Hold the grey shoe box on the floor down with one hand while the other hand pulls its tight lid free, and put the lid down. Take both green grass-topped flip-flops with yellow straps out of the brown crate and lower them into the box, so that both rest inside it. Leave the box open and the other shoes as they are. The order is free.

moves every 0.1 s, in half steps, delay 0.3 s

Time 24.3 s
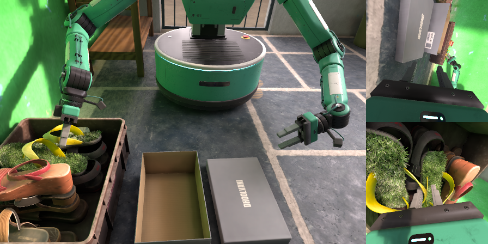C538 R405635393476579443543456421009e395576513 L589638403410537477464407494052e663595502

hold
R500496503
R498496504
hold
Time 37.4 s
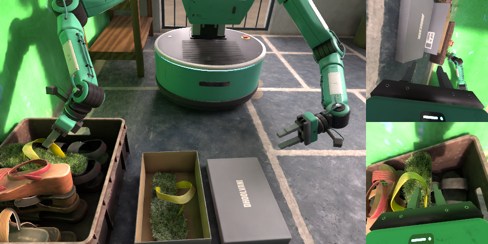C538 R393635393432569475486522597032e400556485 L590638403410537477464407494052e664595502

hold
R500498500500500500468
hold
hold
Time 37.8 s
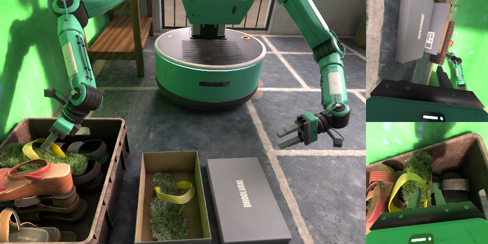C538 R392636393432569475486522597032e401557485 L590638403410537477464407494052e664595502

hold
R500498503
hold
hold
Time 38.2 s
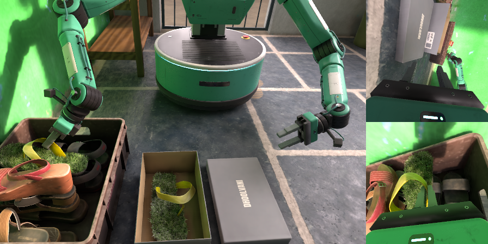C538 R392636393432569475486522597006e401557485 L590638403410537477464407494052e664595502

hold
R499490506
R499480508
R498470514
R500460516
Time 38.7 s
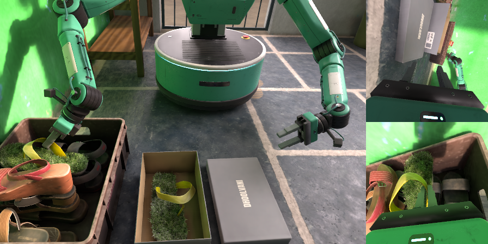C538 R392635393432569475486522597006e400557485 L590638403410537477464407494052e664595502

R498444514
R499426508
R498412504
R500408503
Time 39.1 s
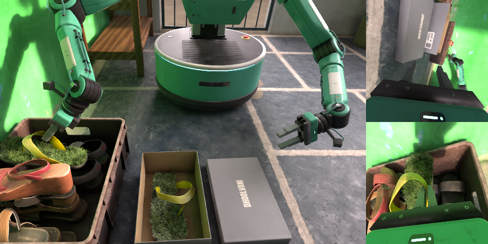C538 R392628396432569475486522597006e397553489 L589638403410537477464407494052e664595502

R500420500
R500440500e493476503
R500466500e496482501
R500484500
